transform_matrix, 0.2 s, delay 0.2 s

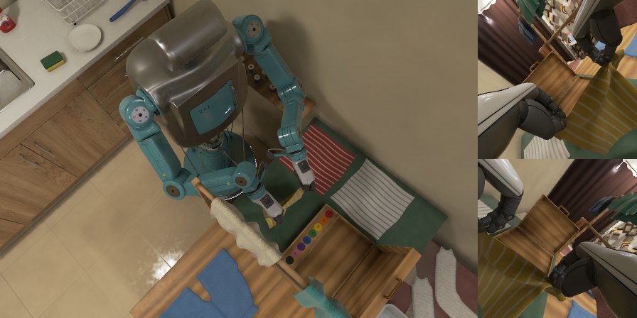R 563 -94 1021, 20 0 -98, 98 -1 20, 0, tips 10 47 121, 20 51 124, 5 57 125. L 555 61 1015, 20 -3 -98, -96 18 -20, 0, tips 16 -43 122, 22 -56 124, 4 -54 124. Base. Camera 697 -296 2226, -30 19 -94, 66 75 -6
right matrix: 0.015 0.979 0.204 0.563 1.000 -0.015 -0.003 -0.094 0.000 0.204 -0.979 1.021; gripper: 0.000; thumb: 0.010 0.047 0.121; index: 0.020 0.051 0.124; middle: 0.005 0.057 0.125
left matrix: -0.185 -0.962 0.202 0.555 -0.983 0.182 -0.032 0.061 -0.006 -0.205 -0.979 1.015; gripper: 0.000; thumb: 0.016 -0.043 0.122; index: 0.022 -0.056 0.124; middle: 0.004 -0.054 0.124
base: 0.000 0.000 0.000

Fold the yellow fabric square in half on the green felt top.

right matrix: 0.017 0.979 0.203 0.564 1.000 -0.016 -0.006 -0.094 -0.002 0.203 -0.979 1.021; thumb: 0.019 0.072 0.107; index: 0.020 0.032 0.114; middle: 0.005 0.045 0.119
left matrix: -0.186 -0.962 0.200 0.555 -0.983 0.183 -0.031 0.061 -0.007 -0.202 -0.979 1.017; thumb: 0.017 -0.051 0.119; index: 0.021 -0.048 0.121; middle: 0.004 -0.053 0.124
